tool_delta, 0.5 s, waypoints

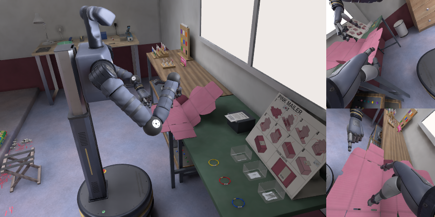R 20 705 1389, 0 100 0, 7 0 100, 96, tips 19 -10 124, 24 107 124, 7 109 126, -10 41 72, -22 39 67. L -174 840 1583, 13 97 -20, -53 24 81, 0, tips 25 -84 87, 27 -143 97, 5 -40 64, -9 -38 58, -21 -38 54. Base. Camera 1601, -3 47 88, 100 6 0

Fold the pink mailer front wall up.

R488511520500500490478t496515500i500484502m500483500r500499494l502500492 L516492513500499496500t501500500i500500500m500500500r500500500l500500500 B500500500
